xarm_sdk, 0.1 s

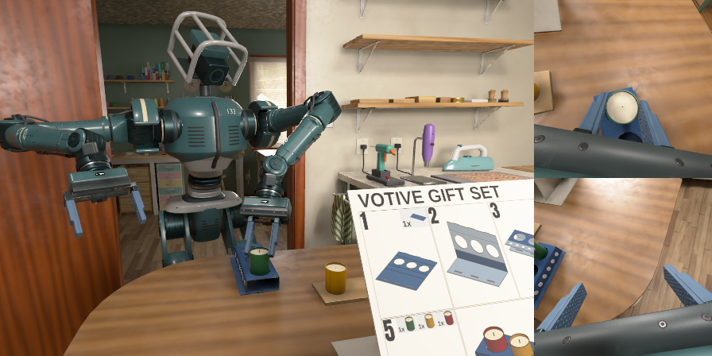R 469 -329 157, 65 17 -74, 25 -97 0, 110. L 569 -45 80, 51 -43 -75, -64 -77 0, 43. Base. Camera 1172 -317 362, -88 43 -18, 44 90 -1
right.set_servo_cartesian([469.2, -329.1, 157.3, 179.7, -42.3, 15.0])
right.set_gripper_position(850)
left.set_servo_cartesian([568.8, -45.1, 79.8, -179.9, -41.8, -39.9])
left.set_gripper_position(331)
base.move(0.0, 0.0, 0.0)

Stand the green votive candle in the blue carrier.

right.set_servo_cartesian([469.0, -329.0, 157.4, 179.7, -42.3, 15.0])
left.set_servo_cartesian([568.5, -44.8, 77.6, -179.9, -41.8, -40.0])
left.set_gripper_position(293)
base.move(-0.2, 0.0, 0.0)
